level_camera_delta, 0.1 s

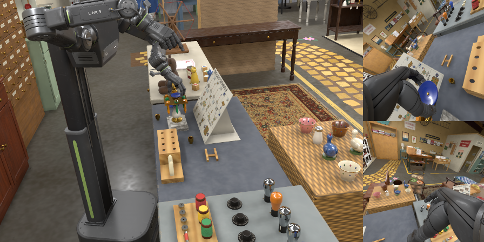R -56 338 1223, 28 87 39, 81 0 -58, 53, tips 12 -5 104, 12 84 105, 5 37 62, -8 34 55, -18 33 50. L -76 715 1686, 2 100 3, -91 0 42, 51, tips 12 -8 105, 20 -71 105, 6 -71 105, -9 -35 48, -18 -35 43. Base. Camera 961, -3 46 89, 100 7 0

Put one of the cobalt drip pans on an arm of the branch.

R500500500500500500501t500500500i499499500m500500499l500501499 L500504500501500500485t501484498i499508500m499508499r500500500l500500500 B500500500
